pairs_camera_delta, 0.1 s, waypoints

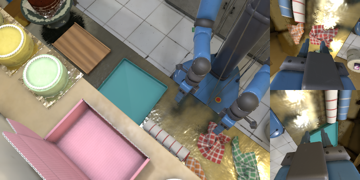R 224 32 1128, -24 59 77, -65 49 -58, 40. L 391 179 1067, -23 60 77, 64 -50 58, 40. Base. Camera 2078, -5 -33 -94

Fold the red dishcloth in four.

R: position x=+0 y=+0 z=+0 rotation rx=+0.0 ry=+0.2 rz=+0.0 | L: position x=+0 y=+0 z=+0 | base forward=+0 left=+13 turn_left=+0.0
